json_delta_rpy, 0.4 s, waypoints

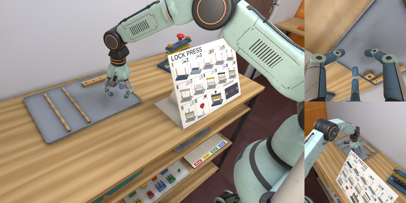R 589 239 62, 5 -4 -100, 96 28 4, 55, tips 0 -37 146, 30 17 146, -31 18 146. Base. Camera -32 601 612, 57 -52 -64, -61 -79 9

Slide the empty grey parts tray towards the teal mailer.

{"arm": {"position": {"x": 64.3, "y": -74.2, "z": -4.0}, "rotation": {"roll": -3.1, "pitch": -3.0, "yaw": 9.5}, "grip": 0.45, "thumb": {"thumb_x": 0.0, "thumb_y": -3.5, "thumb_z": 0.8}, "index": {"index_x": 4.7, "index_y": 2.9, "index_z": 1.2}, "middle": {"middle_x": -4.1, "middle_y": 2.6, "middle_z": 1.2}}}
